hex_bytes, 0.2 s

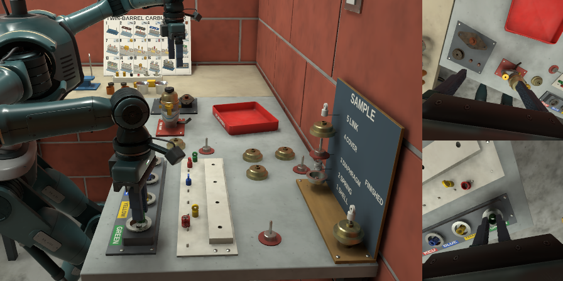R -137 438 647, 2 100 0, -14 1 -99, 17. L -119 299 1333, 0 100 0, 30 0 -96, 110. Base. Camera 504, 0 41 91, 100 0 0

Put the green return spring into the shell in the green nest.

7D17F8844800800800EB5800800800800800800000800800800
